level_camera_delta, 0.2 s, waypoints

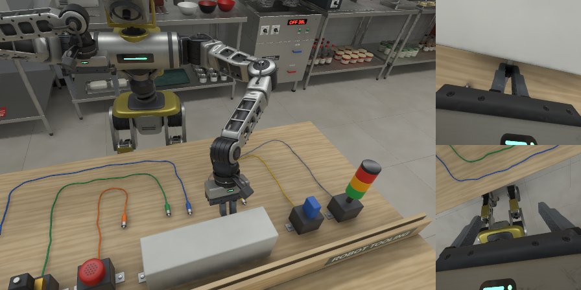R -343 436 696, 0 100 0, -98 0 -18, 110. L 68 639 404, 10 94 -32, -95 0 -32, 13. Base. Camera 687, 4 67 74, 100 -6 0

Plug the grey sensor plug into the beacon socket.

R499500500500500500500 L499500503501500500519 B499500500
